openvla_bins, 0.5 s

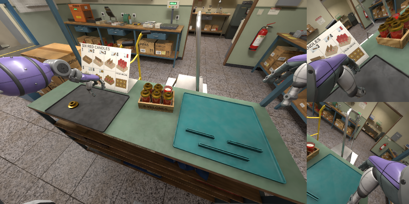R 380 -37 317, 0 70 72, 33 -68 66, 96, tips 15 -12 123, 21 106 124, 4 106 125, -13 107 122. L -332 -66 622, 1 70 72, -46 64 -62, 51, tips 15 -14 124, 24 -80 126, 6 -80 125, -10 -40 66. Base. Camera 508, 0 -70 -72

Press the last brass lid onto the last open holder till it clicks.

128 128 128 128 128 128 255 128 128 128 128 128 128 128 128 128 128 128 128 34 149 135 128 116 116 136 128 128 128 128 128 128 128 128 128 128 128 128 128 128 128
